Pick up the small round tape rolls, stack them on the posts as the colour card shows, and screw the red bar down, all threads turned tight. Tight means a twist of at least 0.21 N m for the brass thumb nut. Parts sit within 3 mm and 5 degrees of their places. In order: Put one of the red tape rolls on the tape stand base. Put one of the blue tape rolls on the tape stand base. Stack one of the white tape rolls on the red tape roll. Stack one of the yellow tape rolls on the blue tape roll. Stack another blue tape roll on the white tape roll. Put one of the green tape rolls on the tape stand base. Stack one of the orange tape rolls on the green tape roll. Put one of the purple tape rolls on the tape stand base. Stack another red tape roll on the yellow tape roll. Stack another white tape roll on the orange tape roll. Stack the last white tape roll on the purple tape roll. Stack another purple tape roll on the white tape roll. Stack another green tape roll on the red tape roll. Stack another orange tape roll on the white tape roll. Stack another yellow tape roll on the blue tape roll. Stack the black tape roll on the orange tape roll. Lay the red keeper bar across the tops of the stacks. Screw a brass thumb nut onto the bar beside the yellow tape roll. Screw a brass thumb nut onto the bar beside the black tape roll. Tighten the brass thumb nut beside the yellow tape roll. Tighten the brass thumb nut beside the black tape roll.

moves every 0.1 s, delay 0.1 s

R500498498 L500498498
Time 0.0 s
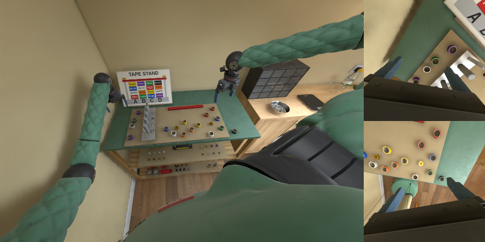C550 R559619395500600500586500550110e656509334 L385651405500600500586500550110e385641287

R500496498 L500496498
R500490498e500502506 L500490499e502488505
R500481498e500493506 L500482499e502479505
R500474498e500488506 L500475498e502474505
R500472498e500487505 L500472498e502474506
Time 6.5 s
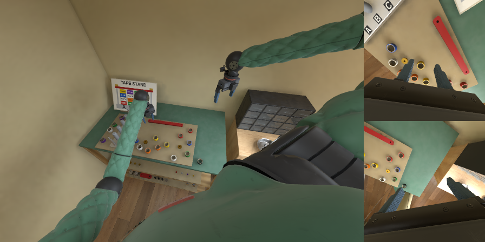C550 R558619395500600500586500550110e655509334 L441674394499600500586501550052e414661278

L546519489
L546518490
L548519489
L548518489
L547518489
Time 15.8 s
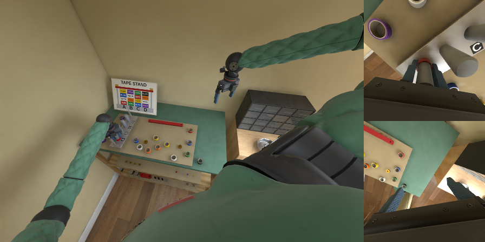C550 R559621394500600499586500551110e657512335 L375702375500600500586500550037e369655248

R494512491499498499500e503534512
R493513490499498499500e504537511
R492516488499497500500e506542509
R490517486499497500500e506546509
R490518485499497500500e504550509
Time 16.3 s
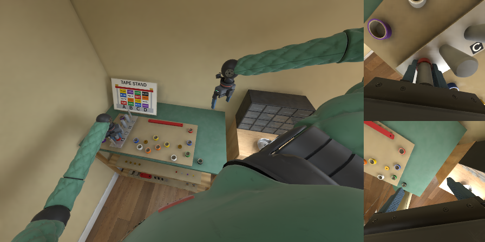C550 R555629390500600497584501555110e658526339 L375702375500600500586500550037e369655248

R490519485499497500500e504555507
R490519484e504560504
R490519484500498500500
R490519483
R490519482500498500500
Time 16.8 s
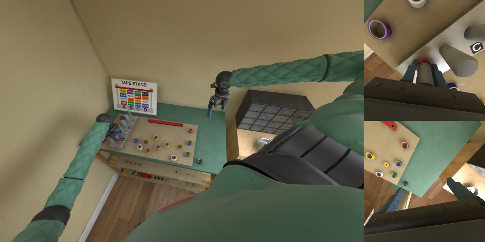C550 R549640383501600495581502558110e660548340 L375702375500600500586500550037e369655248

R491518483501499500500e503567492
R491518482e501570489
R492516483e500566487
R492515484501501501500e498563485
R494514485501502501500e497558483
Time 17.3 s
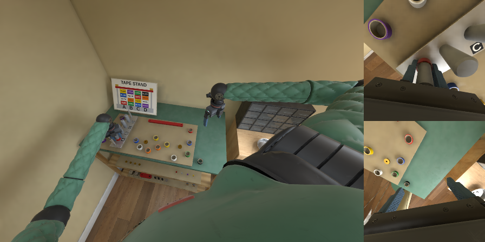C550 R544650375501600496581502559110e661576335 L375702375500600500586500550037e369656248

R495513484501502500500e496554483
R495511485502502500500e495550482
R496510486502503500500e494545483
R498509488501503500500e494539484
R498508489501503500500e493535485
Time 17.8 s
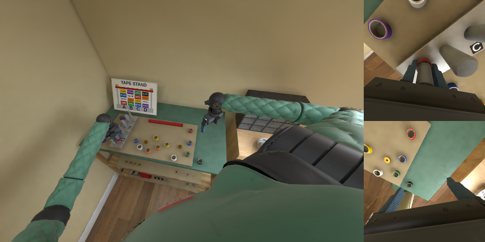C550 R541657368500600498583501555110e660598326 L375702375500600500586500550037e369656249

R498507489e493531486
R499505490501502500500e493527487
R499503492501503500500e494522490
R500502494e494517493
R500502495e495514495
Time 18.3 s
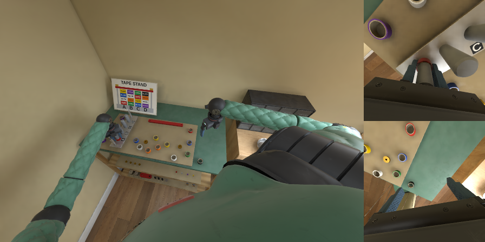C550 R541661364500600500586501551110e659610318 L375702375500600500586500550037e369655249

R500501497500501500500
hold
R500498498
R500498498
hold
hold
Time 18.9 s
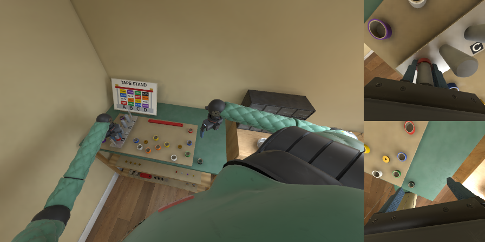C550 R541662363500600500586501551110e658611317 L375702375500600500586500550037e369655249

hold
hold
R500497497
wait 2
R498500499 L499498499500500500510
R489511501 L499498499500500500509
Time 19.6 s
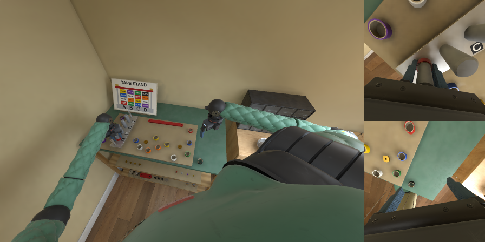C550 R540661363500600500586501551110e658611317 L375702375500600500586500550037e369655249

R479524504501500499460 L500499499
R471534506501500499460
R466539507500500500460 L500496499
R464541507500500501460 L500482499
R464541506 L500466498
